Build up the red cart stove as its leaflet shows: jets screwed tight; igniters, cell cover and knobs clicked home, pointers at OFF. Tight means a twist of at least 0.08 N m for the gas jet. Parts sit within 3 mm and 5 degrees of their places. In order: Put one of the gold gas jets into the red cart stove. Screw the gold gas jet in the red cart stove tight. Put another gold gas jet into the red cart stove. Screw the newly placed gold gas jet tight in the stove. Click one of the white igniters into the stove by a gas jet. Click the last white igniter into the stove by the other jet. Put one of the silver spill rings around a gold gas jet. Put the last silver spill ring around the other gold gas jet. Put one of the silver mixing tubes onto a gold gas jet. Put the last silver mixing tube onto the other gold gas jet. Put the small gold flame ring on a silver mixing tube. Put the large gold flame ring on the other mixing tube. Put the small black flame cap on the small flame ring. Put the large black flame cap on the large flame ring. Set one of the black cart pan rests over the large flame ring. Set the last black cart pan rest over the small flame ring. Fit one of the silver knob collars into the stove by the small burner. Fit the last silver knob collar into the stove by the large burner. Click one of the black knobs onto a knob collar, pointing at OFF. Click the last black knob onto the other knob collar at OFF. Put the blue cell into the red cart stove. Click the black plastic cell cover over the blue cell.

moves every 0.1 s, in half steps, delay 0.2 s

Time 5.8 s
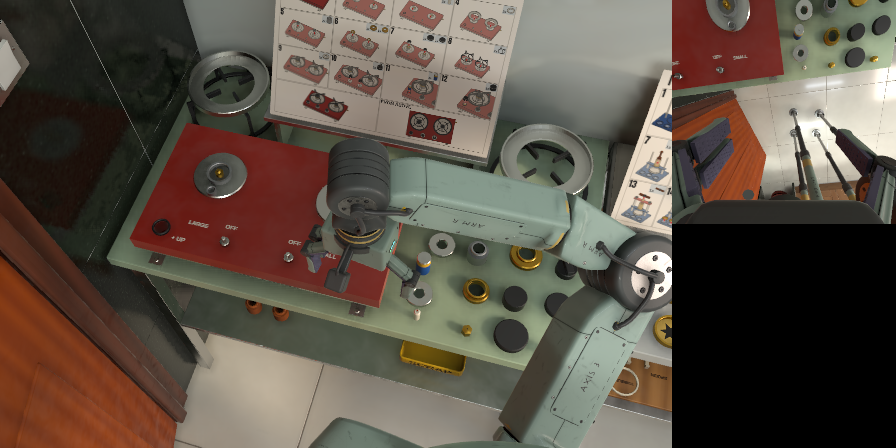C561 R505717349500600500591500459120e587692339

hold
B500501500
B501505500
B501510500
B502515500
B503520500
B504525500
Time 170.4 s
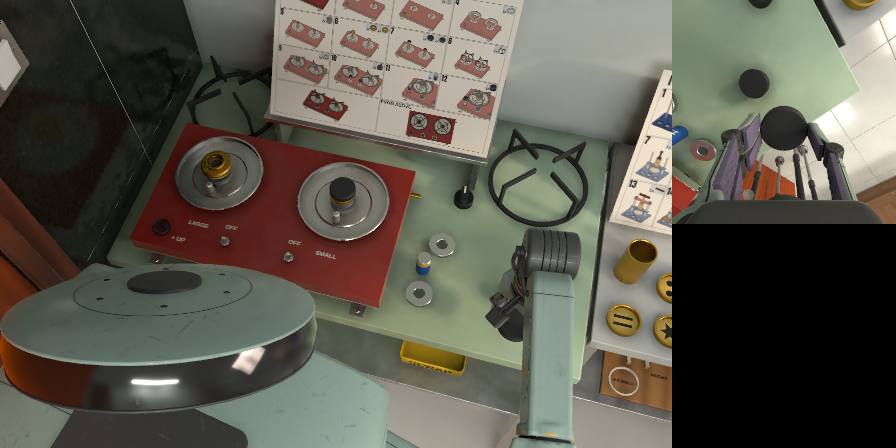C561 R568769353500600500559500419059e547721266

R411474554
R409482556
R407488556
R409492556e524484565
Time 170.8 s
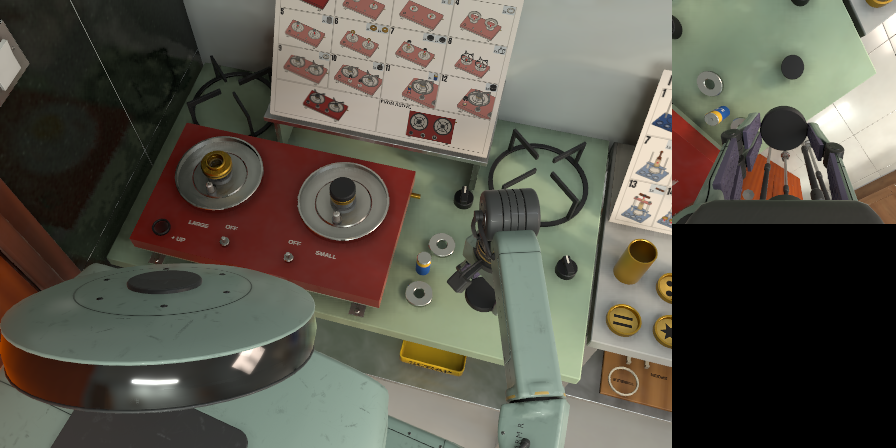C561 R552758362501600500558499419059e549709273

R406492558e525484575
R407494556
R407494556500502502500
R409494556
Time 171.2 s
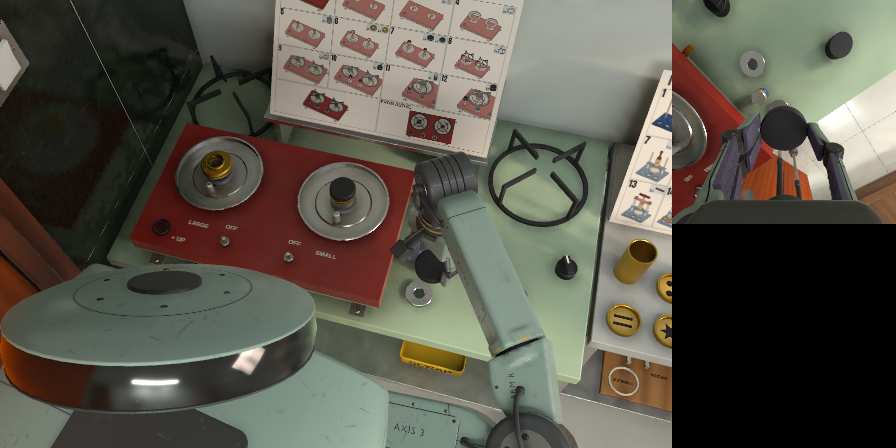C561 R532756374501600500558499419059e554704288

R407494556e510486602
R409492556e515514611
R408492558e504508620
R408494558e494504621
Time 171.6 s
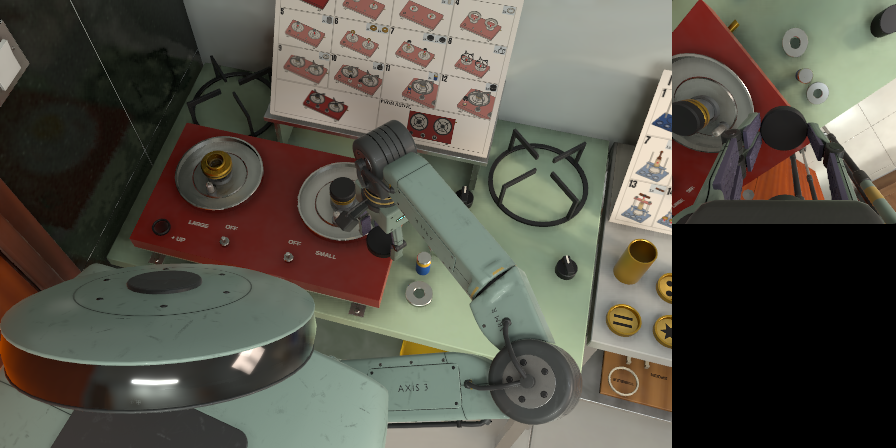C561 R511755386501600499558499418059e556698308

R409492556502502500500e485506617
R409492556
R409494556e465500610
R409494554e459512611
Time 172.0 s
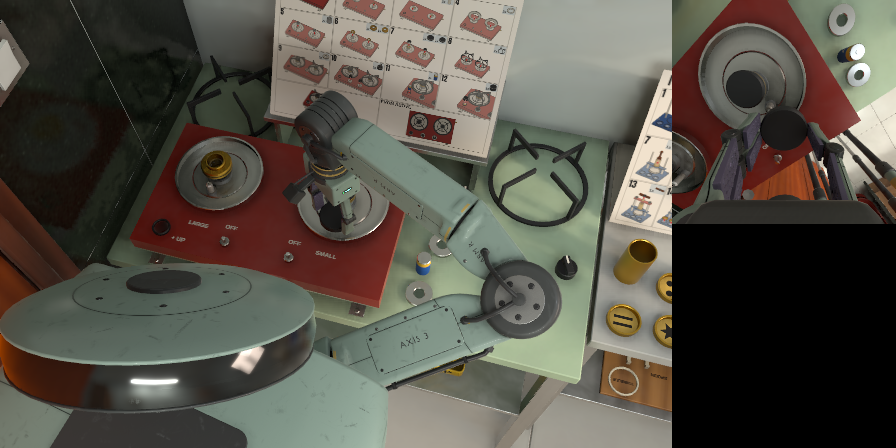C561 R491753398501600499557499418059e554700335

R407494556
R409492556
R407492556
R409494556502502502500e432516593
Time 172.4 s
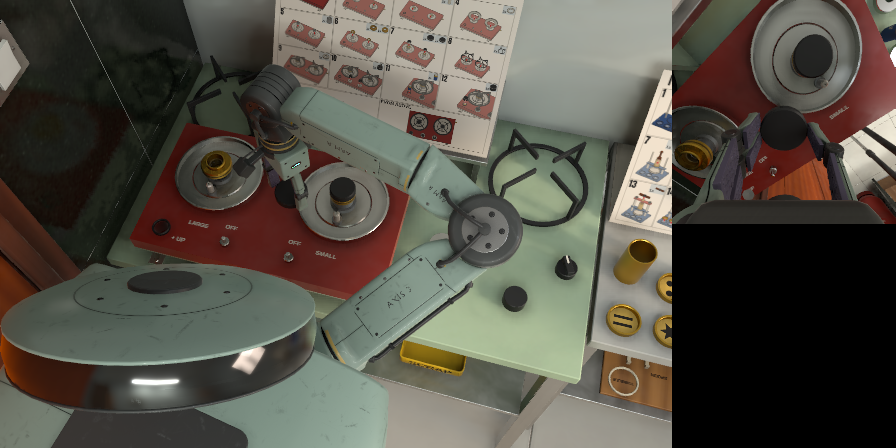C561 R468752412500600499557499418059e540698364

R409496556e430526589
R411498556
R423500547
R438504538
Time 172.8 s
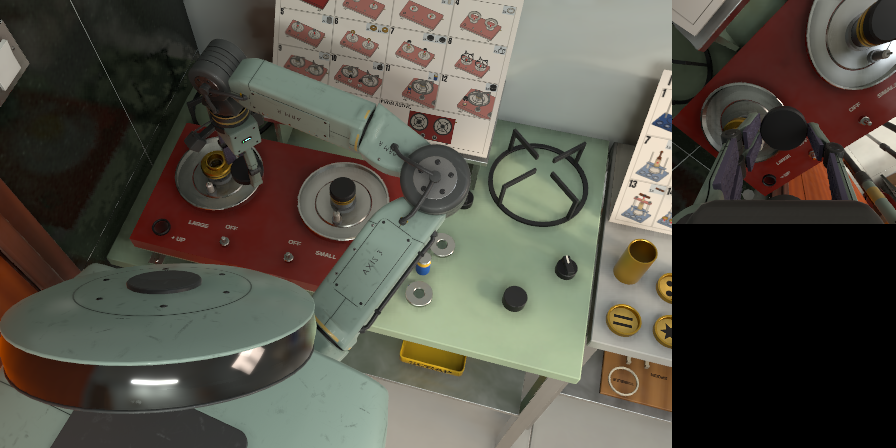C561 R450751422500600499556499417059e529701378

R462510526
R483512513
R494508504500500500500
hold
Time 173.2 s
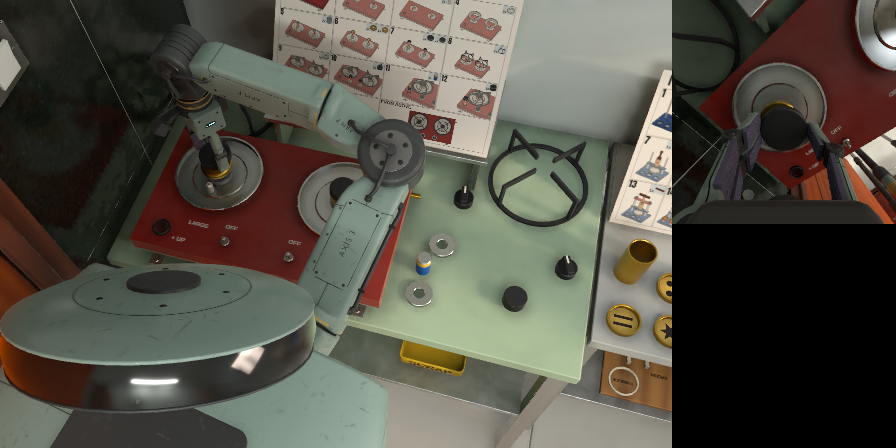C561 R437752430500600500556500417059e516701388

hold
hold
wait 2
R500506502
R500514502
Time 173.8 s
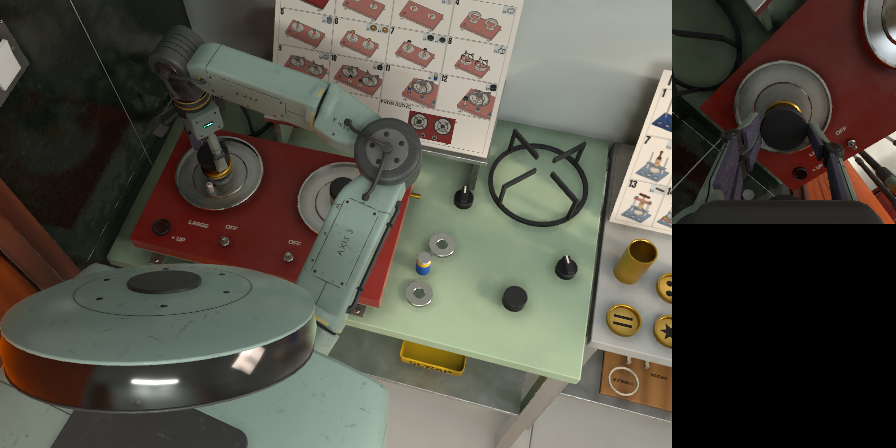C561 R436753431500600500556500417059e515701388

R500518502
R500516500
R500514500
R502510500
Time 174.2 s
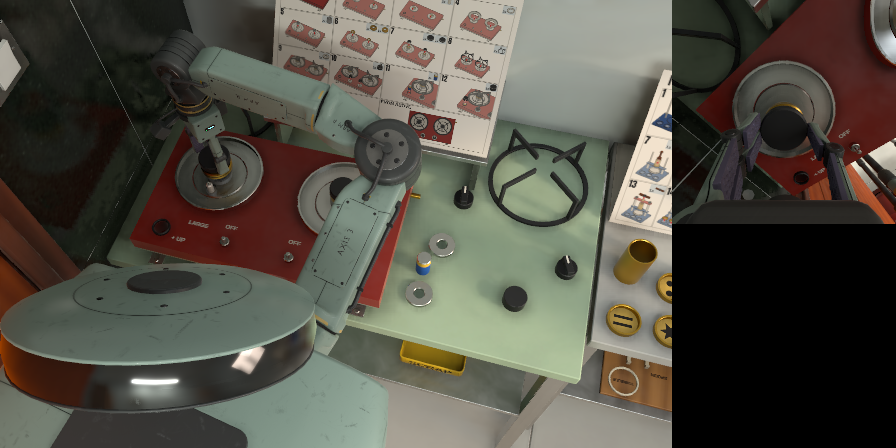C561 R436756431500600500556500417059e515703389

R502506500
hold
hold
R500500500
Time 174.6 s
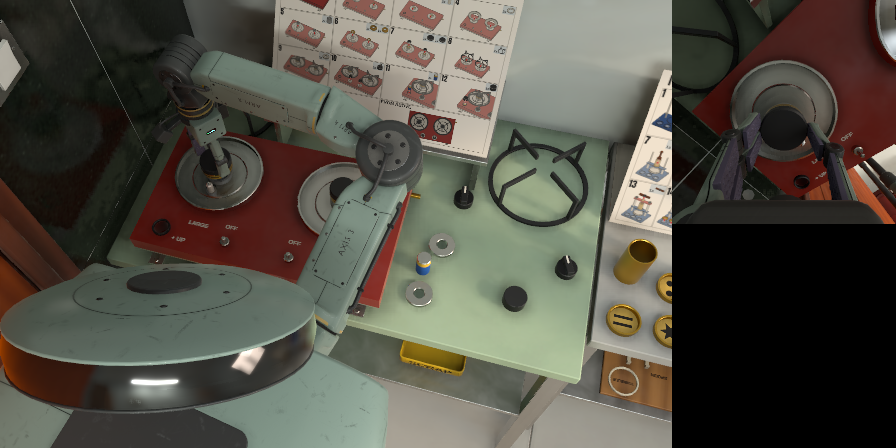C561 R436758431500600500556500417059e516704389

R500500500500500500510
R500500500500500500509
hold
hold
hold
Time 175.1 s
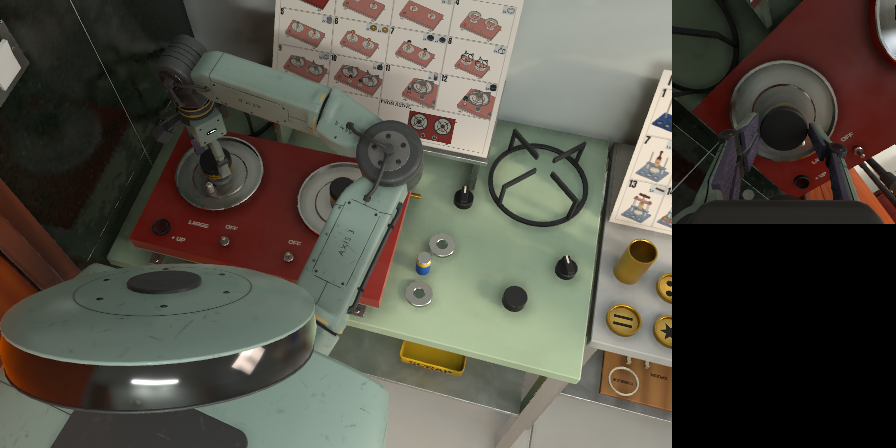C561 R436758431500600500556500417066e516704389

hold
R500488502
R498474506500500500460
R494462528500502500460
R490460557500504500460
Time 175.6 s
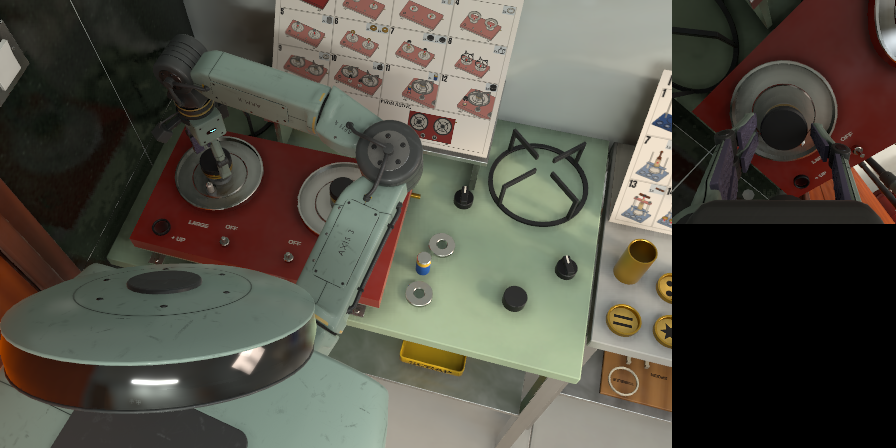C561 R436757431500600500556500417068e516703389

R483478583500504500461
R480502601500504500500
R481522605500506500500
R483528603502506500500
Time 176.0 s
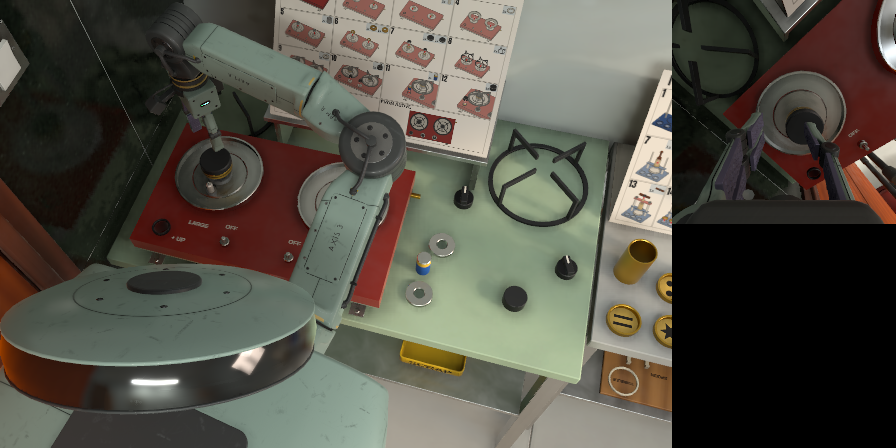C561 R434750442500600500555500416048e508701392

R480530601504504500500
R480534601504504500500
R484536589502504500500
R486534571502504500500
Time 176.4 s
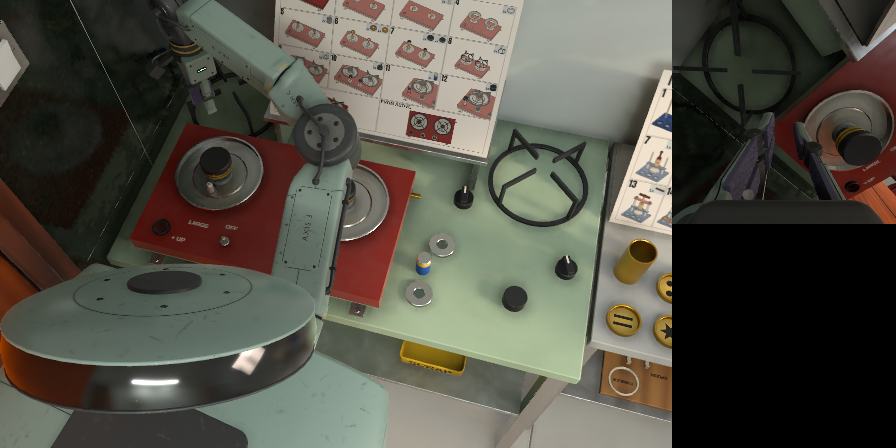C561 R429755465500600499551499414025e490707400

R491528545
R495522522504502498500
hold
R500504502
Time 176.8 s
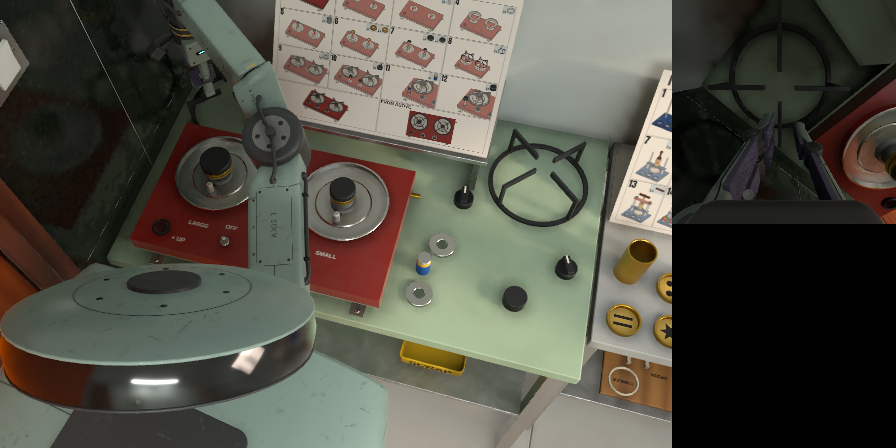C561 R426762480499600498549499413025e472713403

hold
hold
hold
R502510500
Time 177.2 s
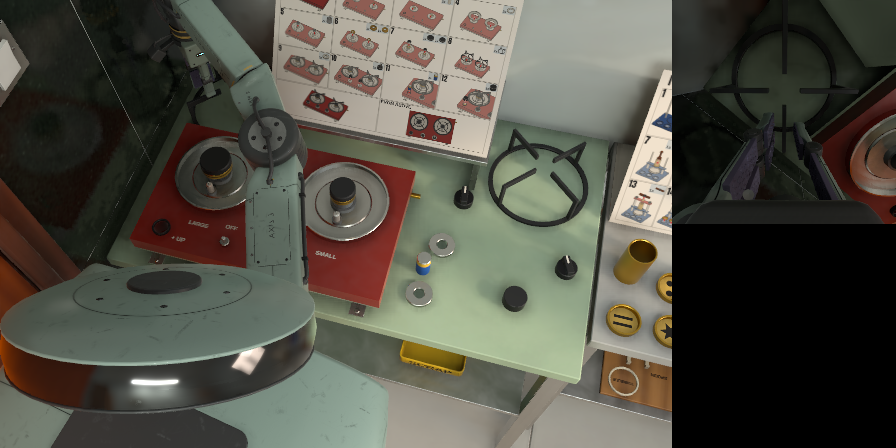C561 R426763481500600500549500413025e471714404

R502520500
R500526500
R498524500
R500520500
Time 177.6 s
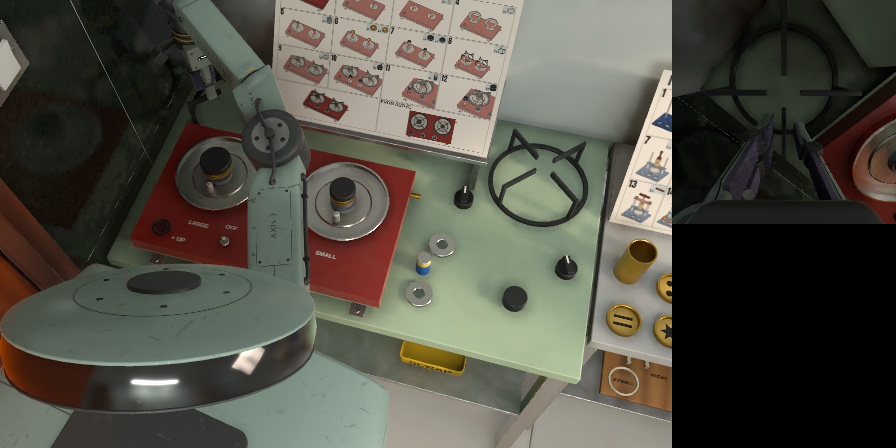C561 R426766481500600500548500412025e472715404

R500516500
hold
hold
R500500500500500500476
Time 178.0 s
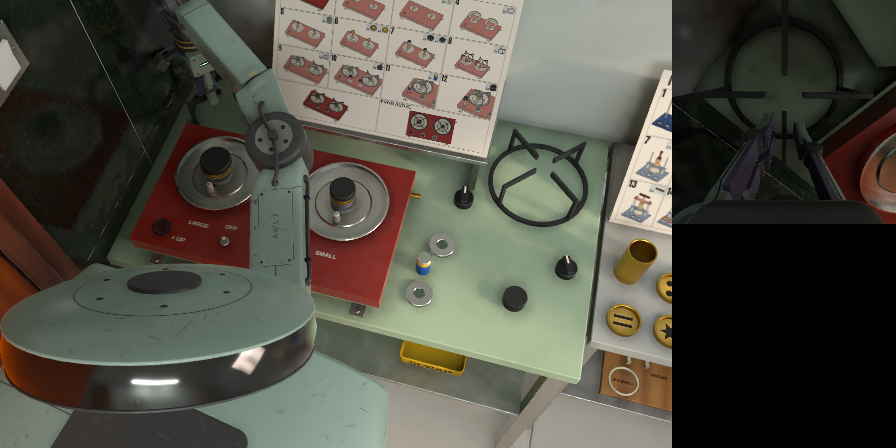C561 R426770481500600500548500413025e473717404

R500500500
hold
hold
hold
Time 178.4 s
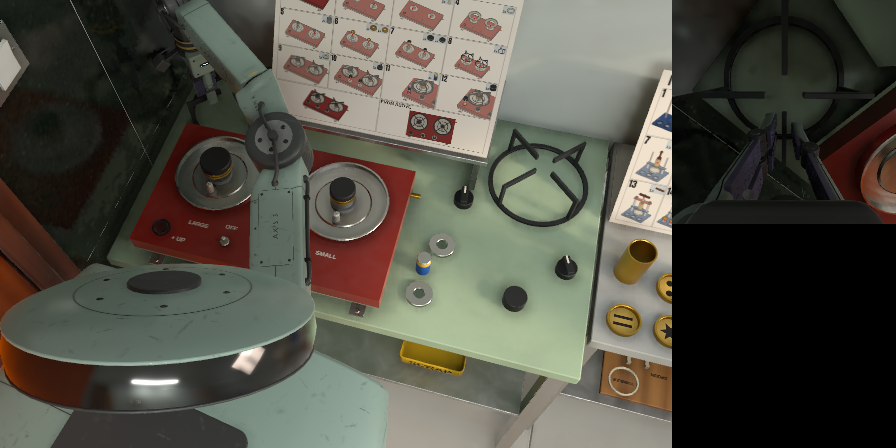C561 R426770481500600500548499413015e473717404

hold
hold
hold
R500488500
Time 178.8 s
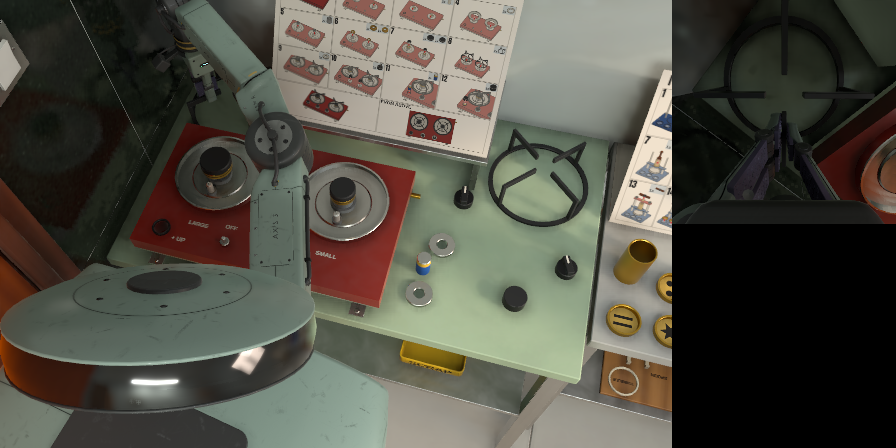C561 R426770481500600500548499412006e473717404

R500472500
R500446500
R500424498
R500406498
R498400494
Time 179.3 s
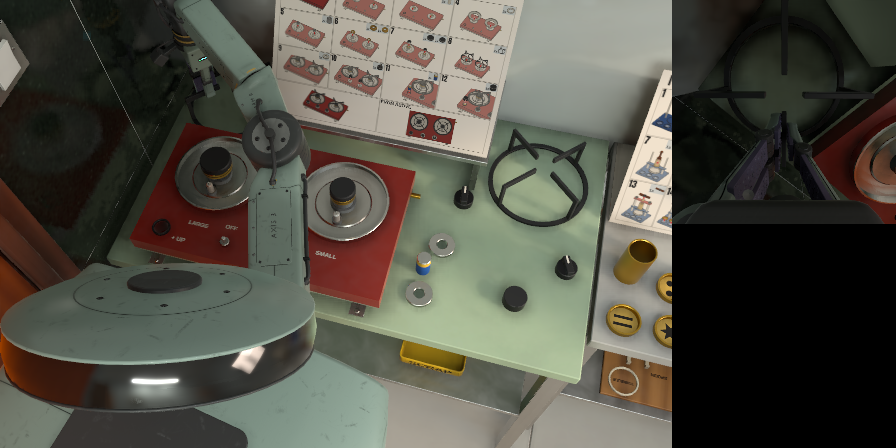C561 R426765481500600499548499413006e472715404

R488410469
R478428441
R475452419
R472470408
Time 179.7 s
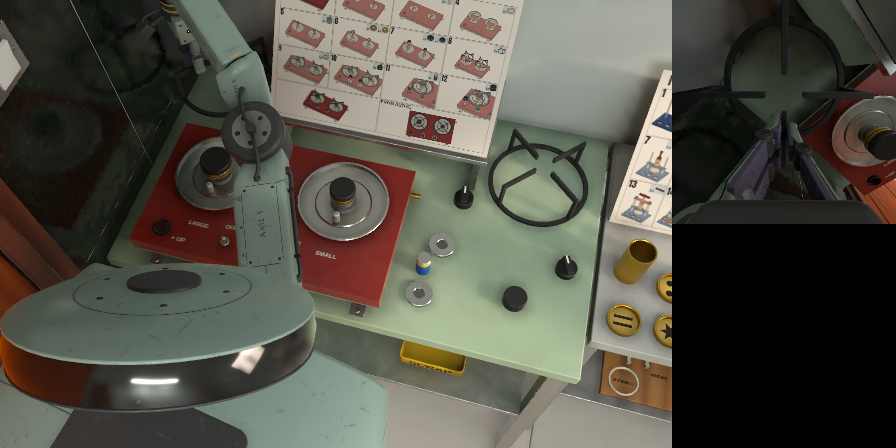C561 R425745478500600499548500413006e468706401

R474486399
R480492399
R493498396
R507500397
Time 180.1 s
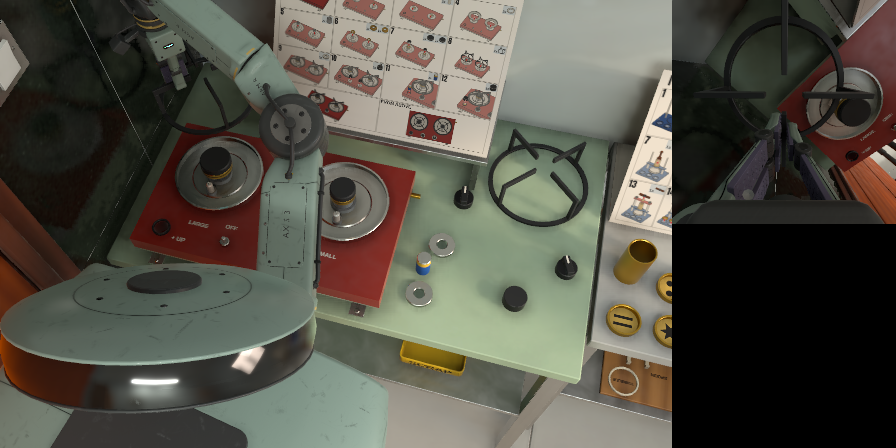C561 R420738459500600501548500412006e483699398

R522508400
R530518408
R532528432
R527536450
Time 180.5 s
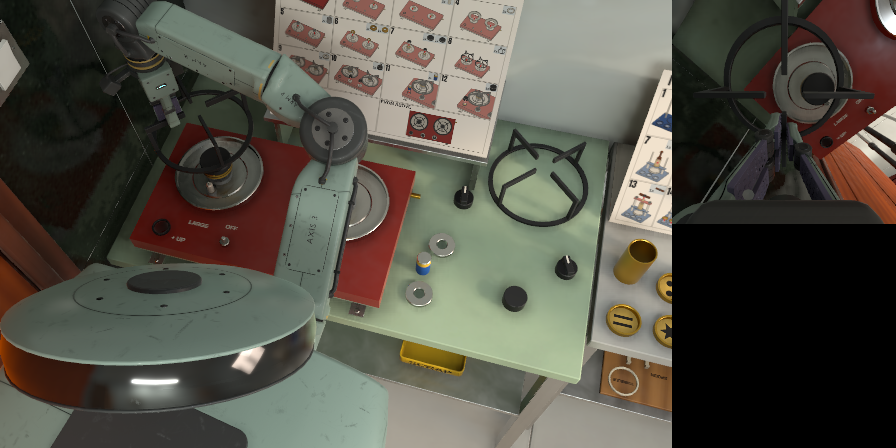C561 R421738437500600501548501413006e498696393

R516534475
R507524490e514504495
R502510496e504498498
Re502498498
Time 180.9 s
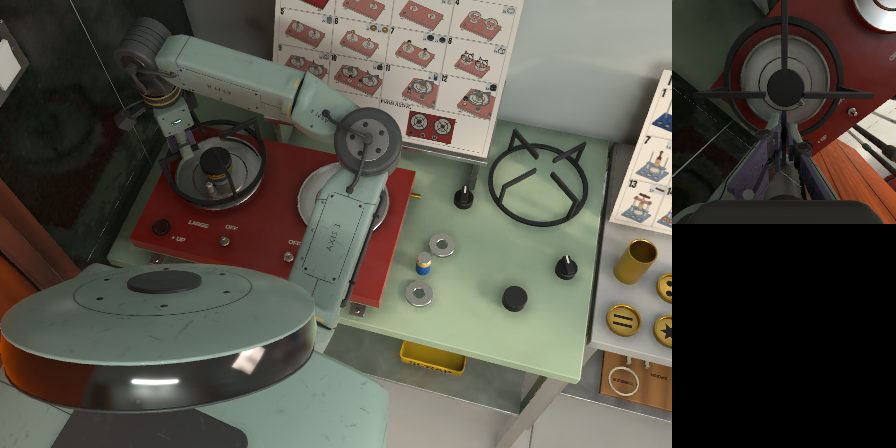C561 R426745426500600500548500413006e508697390

hold
hold
hold
R498508500
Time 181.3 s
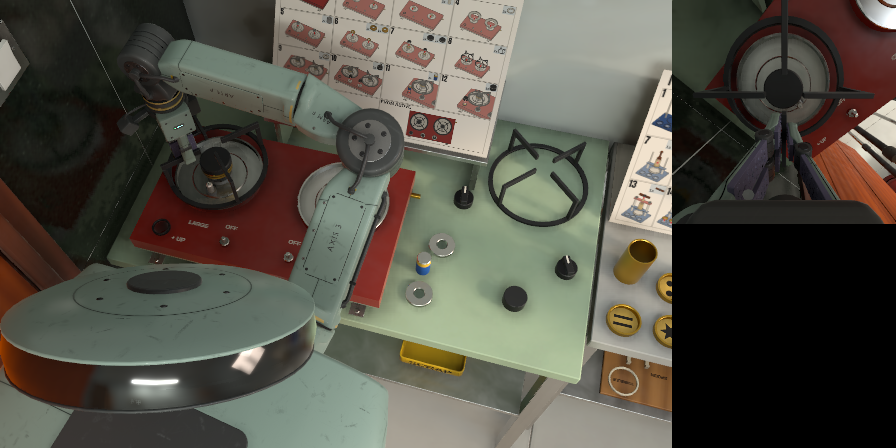C561 R427747426500600499548500413006e509698390

R498520500
R498524500502500498500
R498520500
R500516500
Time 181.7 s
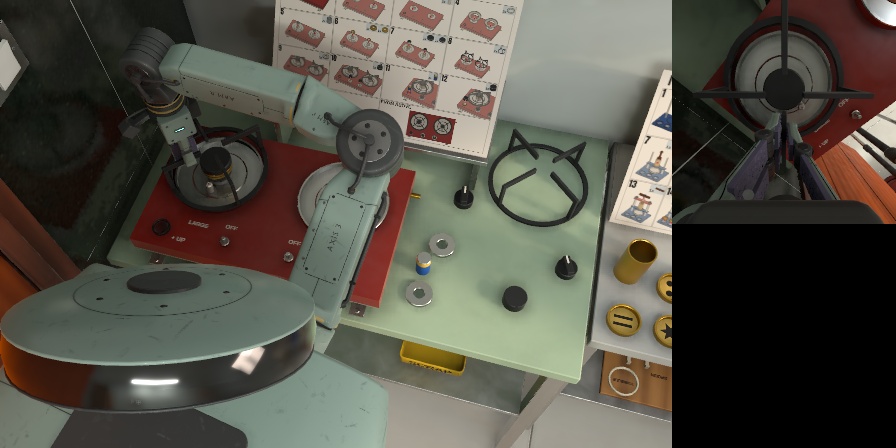C561 R426750426500600499548499412006e509698390

R500516500
R500514500
R500510498
hold
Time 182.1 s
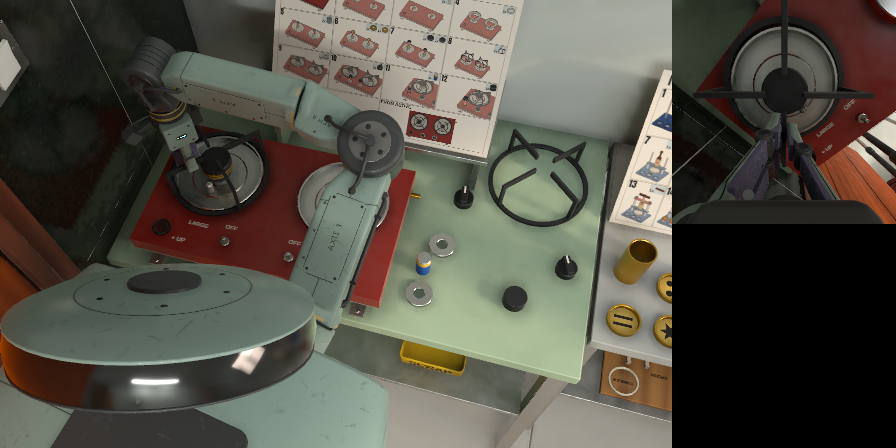C561 R426754426500600500548500412006e509700391

hold
R500500500
R500500500500500500510
R500500500500500500508
hold
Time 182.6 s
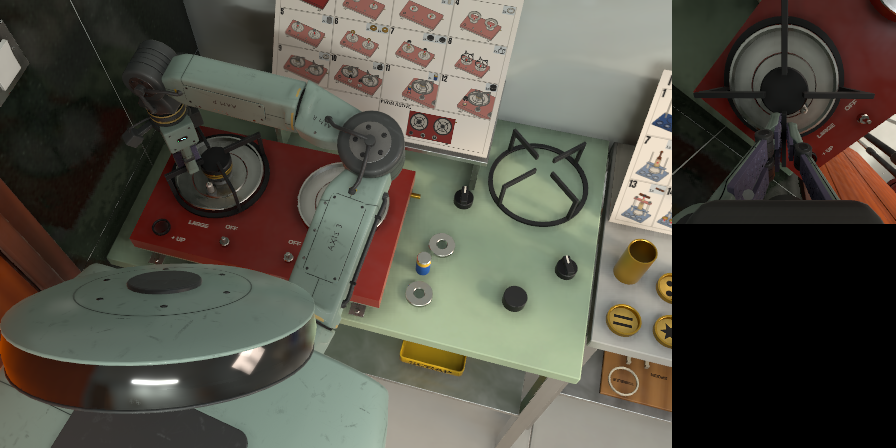C561 R426755426500600500548500412007e509701391

hold
hold
hold
R500488500
R504472500500500500510
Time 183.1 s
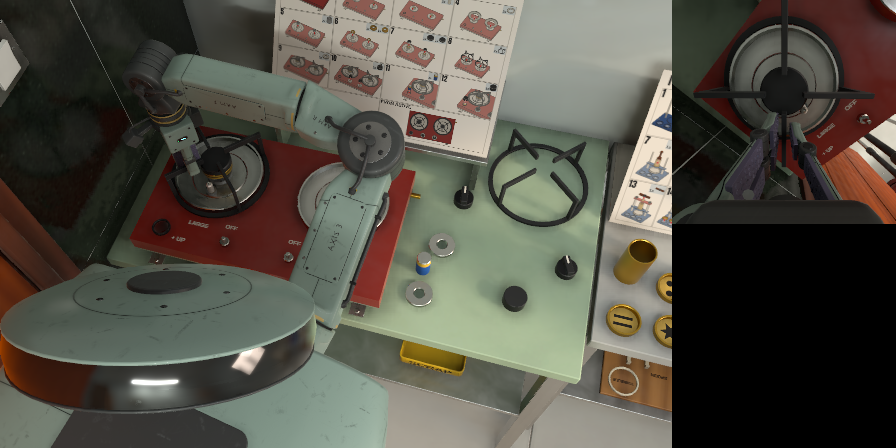C561 R426755426500600500548500412014e509701391

R526454496
R554448493
R581460487
R599480482
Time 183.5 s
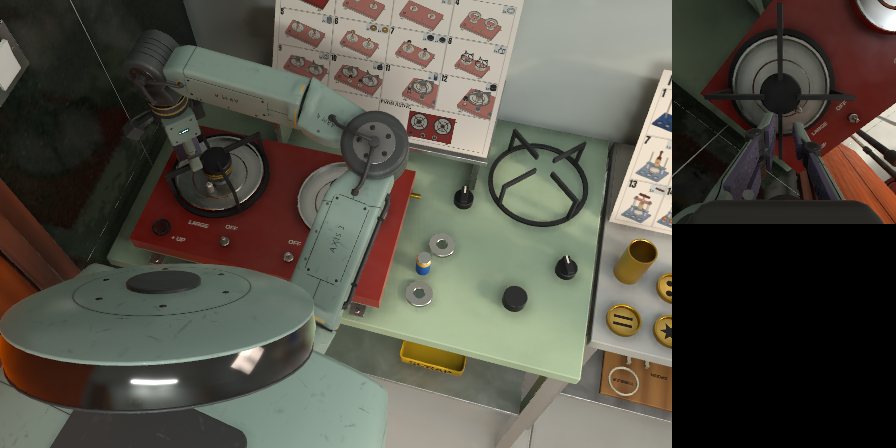C561 R430748425500600500548500413024e511698390

R609494481
R611502481
R609508483
R609510483
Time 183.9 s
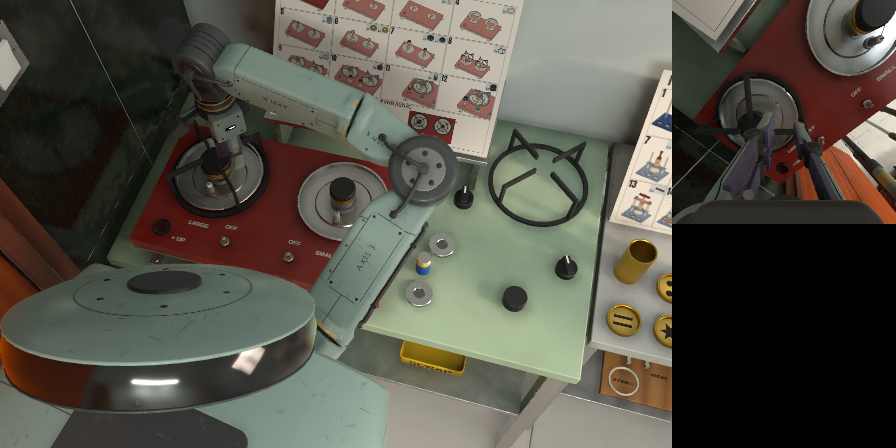C561 R454744421500600501548501413024e531699375

R609512481
R609510481
R607510483
R607512481e545518425
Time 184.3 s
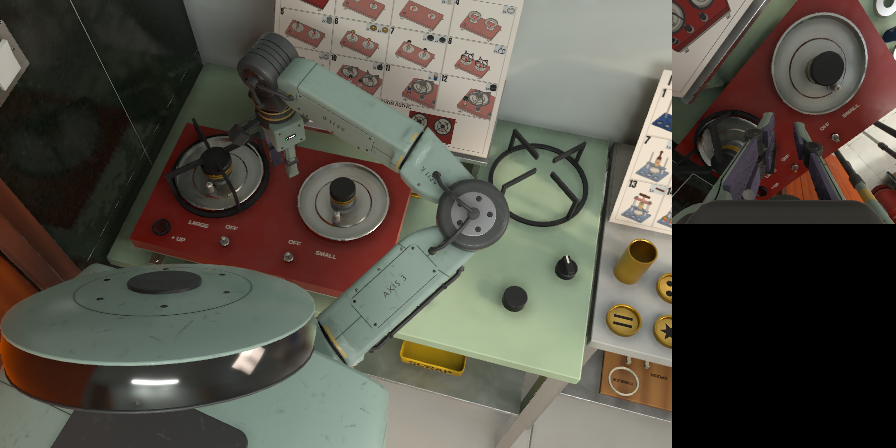C561 R475746418500600501548501413024e542703364

R609512481e537494414
R607510483e529490416
R609510483
R607510483
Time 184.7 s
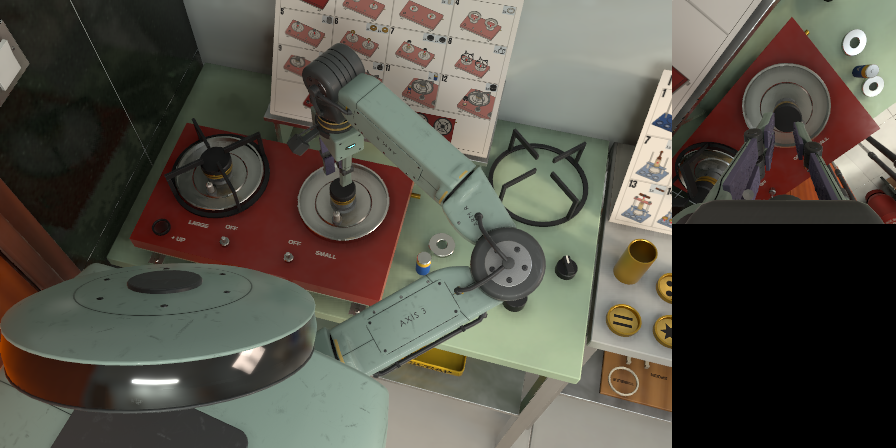C561 R499748414500600500548500413024e553706347

R611510481e513494427
R611510481e508484429
R609510481
R609512483500498500500
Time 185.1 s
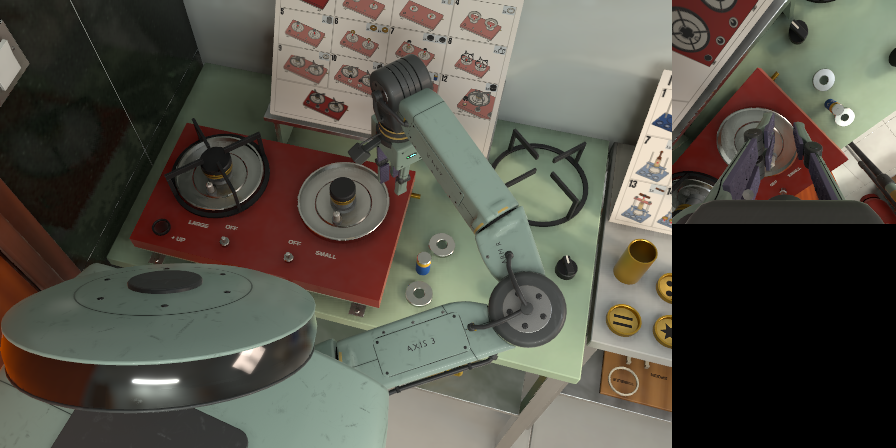C561 R523750411500600500548500412024e558707331

R609512481
R609510481
R609510483e500496470
R608512489e495480480
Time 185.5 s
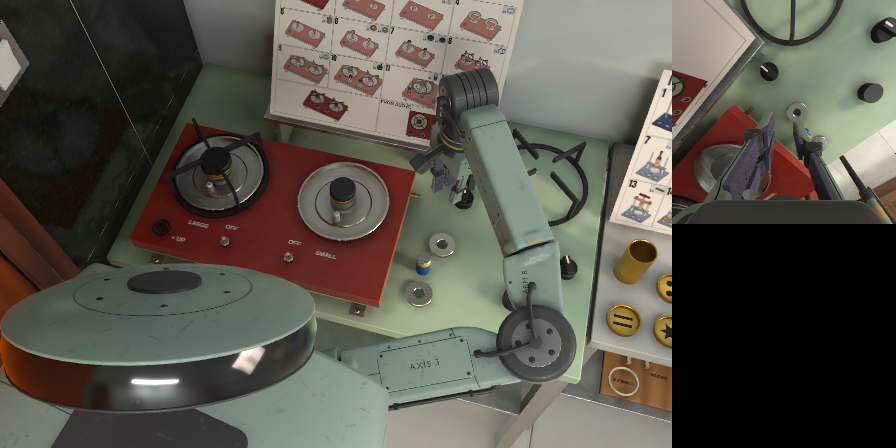C561 R550753406499600500549501413024e560711319

R608512503
R600514524
R584518555
R563522578
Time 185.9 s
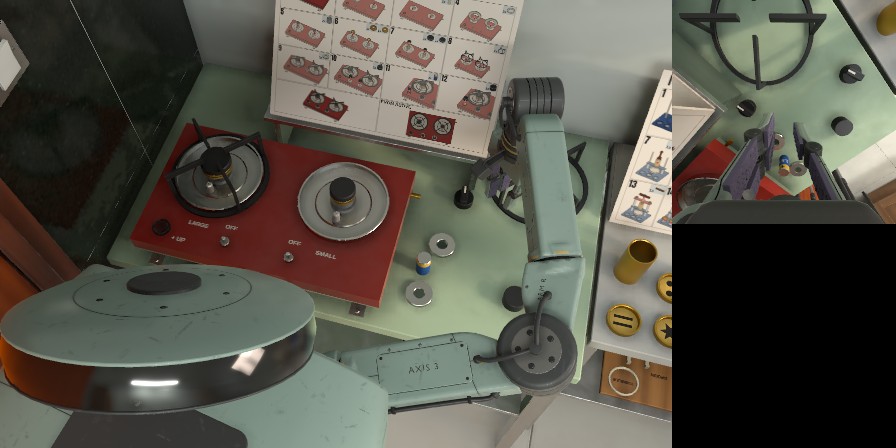C561 R572756407499600500549500413024e560710319

R535524582
R515526571
R505524548
R500520526
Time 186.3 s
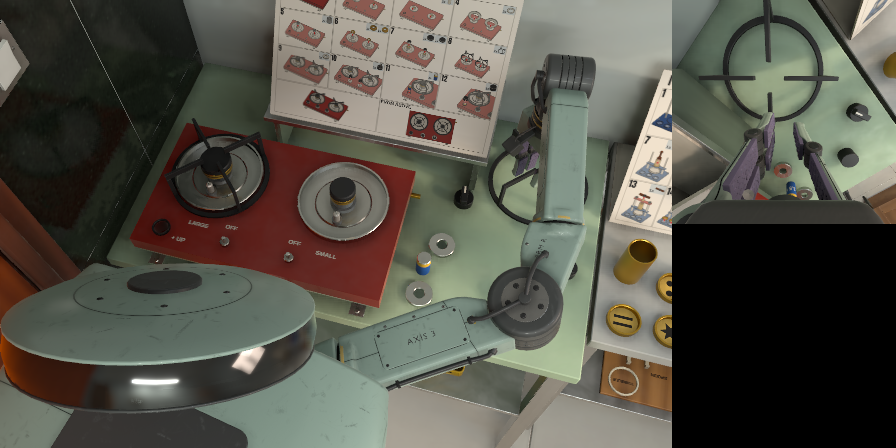C561 R582761423499600499549500413024e558713337

hold
R498504504
R498500502
hold
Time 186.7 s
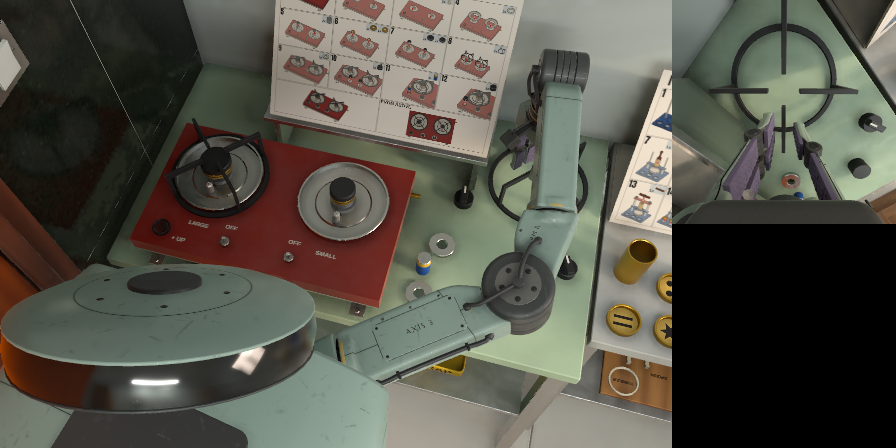C561 R582763426500600500549500413024e557715340

hold
hold
R500510500
R500520500
R500524500
